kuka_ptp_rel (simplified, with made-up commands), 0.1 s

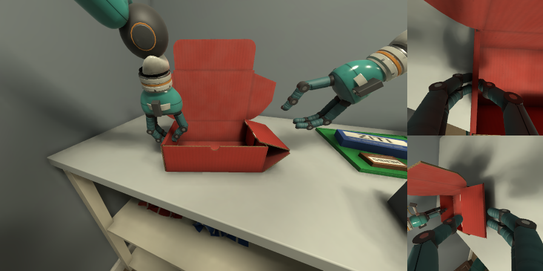R joints 78 79 -83 93 -42 39 -79, 530 -232 952, 28 67 -69, -1 -72 -69, 44, tips 0 -31 146, 12 30 147, -12 30 147. L joints 117 36 -127 93 -83 39 -15, 532 93 883, 28 0 -96, -2 -100 0, 3, tips 0 10 145, 12 -10 146, -12 -10 146. Torso joints 482. Base. Head 0 28. Camera 199 0 1066, 88 0 -47, 0 -100 0

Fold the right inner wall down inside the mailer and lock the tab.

R: PTP_REL {A1 -0.09, A2 -0.04, A3 0.03, A4 -0.14, A5 0.07, A6 0.05, A7 -0.16}
R: GRIP(43.8)
L: GRIP(0.0)
